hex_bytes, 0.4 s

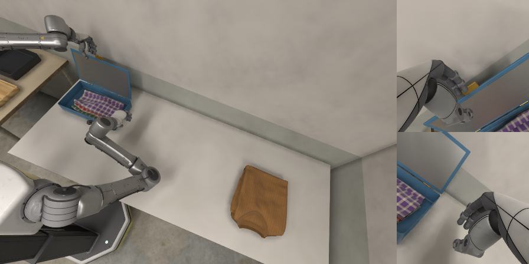R -306 996 571, 6 98 16, 36 -17 92, 30, tips 15 28 134, 25 74 135, 6 74 135, -11 74 131. L -511 818 897, -2 100 -7, -36 -7 -93, 35, tips 14 -25 134, 25 -76 135, 7 -77 136, -11 -77 131. Base. Camera 1982, 12 87 47, 99 -14 0

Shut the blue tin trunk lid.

612794863800800800B548008008008008008008008008008008008008A56137FE756804809A7F800800800800800800800800800800800800800800800
